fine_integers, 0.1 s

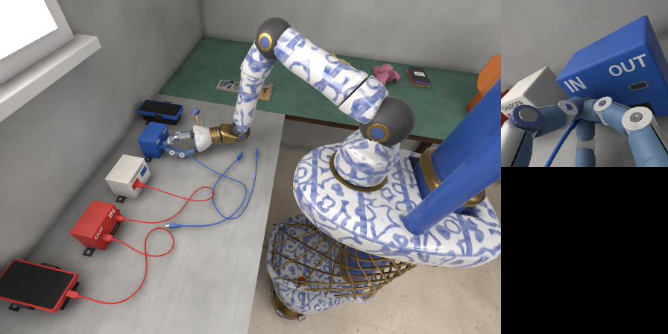R 658 -35 850, 91 42 -8, 12 -42 -90, 0, tips 0 -6 145, 2 1 143, -11 7 146. Base. Camera 297 497 1447, 9 -64 -76, -98 -19 5
65829,-3530,85031,-16833,6104,-11818,0,0,-607,14534,204,138,14316,-1069,735,14638,0,0,0

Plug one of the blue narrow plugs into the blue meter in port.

66527,-3387,85023,-16799,6098,-11860,141,0,785,13724,-1151,-383,13408,518,-561,13604,11,6,2
